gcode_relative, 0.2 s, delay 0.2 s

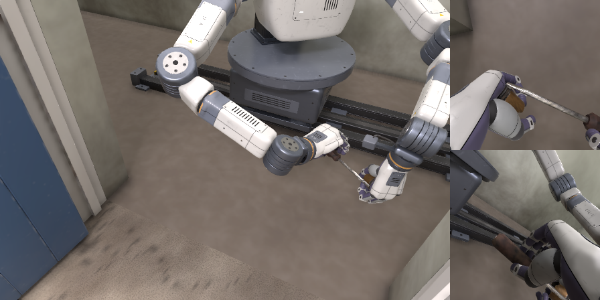R 443 -83 172, -15 58 -80, -31 74 60, 18, tips 21 30 124, 21 64 126, 4 61 126, -12 58 121, -28 58 109. L 531 -17 110, -69 9 -71, -67 30 68, 11, tips 14 -29 123, 22 -52 99, 3 -58 116, -12 -51 94, -20 -32 80. Base. Camera 977 -542 746, -71 22 -67, 29 96 1

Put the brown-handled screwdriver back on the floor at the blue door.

T1 G91 G1 X-15.6 Y-15.3 Z-1.2 A-1.5 B-1.1 C1.5 S2.7
T2 G91 G1 X0.0 Y0.0 Z0.0 A0.0 B0.0 C0.0 S0.0
